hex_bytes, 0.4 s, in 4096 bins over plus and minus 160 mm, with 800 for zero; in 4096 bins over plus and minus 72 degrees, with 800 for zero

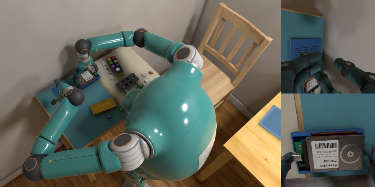R -218 1214 819, -3 100 -3, -75 -5 -66, 122, tips 0 -69 146, 12 69 146, -12 69 146. L -311 1086 650, -48 67 56, -45 -74 50, 22, tips 0 20 145, 12 -19 147, -12 -19 147. Base. Camera 1249, 6 86 51, 100 -7 0

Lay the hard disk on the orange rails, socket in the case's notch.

7F97F18527A7800800266800800800800800800800800800800800800800800800D34800800800800800800800800800800800800
